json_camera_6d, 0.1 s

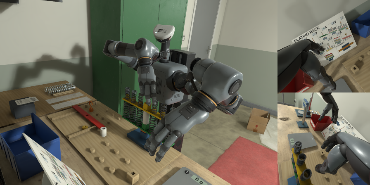R 54 24 750, 12 93 35, -8 36 -93, 54, tips 17 11 124, 27 82 125, 6 82 125, -13 40 66. L 78 135 513, -22 81 55, 80 -18 58, 96, tips 17 13 122, 29 -106 123, 6 -107 125, -18 -107 121. Camera 1486, 6 -92 -38
{"right": {"position": [0.054, 0.024, 0.750], "rotation": [0.990, -0.079, -0.119, -0.083, 0.357, -0.931], "gripper": 0.054, "thumb": [0.017, 0.011, 0.124], "index": [0.027, 0.082, 0.125], "middle": [0.006, 0.082, 0.125], "ring": [-0.013, 0.040, 0.066]}, "left": {"position": [0.078, 0.135, 0.513], "rotation": [-0.565, -0.562, 0.604, 0.796, -0.180, 0.578], "gripper": 0.096, "thumb": [0.017, 0.013, 0.122], "index": [0.029, -0.106, 0.123], "middle": [0.006, -0.107, 0.125], "ring": [-0.018, -0.107, 0.121]}}

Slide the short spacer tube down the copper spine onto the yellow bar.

{"right": {"position": [0.006, 0.017, 0.760], "rotation": [0.995, -0.067, -0.078, -0.048, 0.364, -0.930], "gripper": 0.055, "thumb": [0.017, 0.011, 0.123], "index": [0.027, 0.082, 0.124], "middle": [0.006, 0.082, 0.125], "ring": [-0.013, 0.040, 0.066]}, "left": {"position": [0.079, 0.135, 0.514], "rotation": [-0.565, -0.562, 0.604, 0.796, -0.180, 0.578], "gripper": 0.096, "thumb": [0.017, 0.013, 0.122], "index": [0.029, -0.106, 0.123], "middle": [0.006, -0.107, 0.125], "ring": [-0.018, -0.107, 0.121]}}
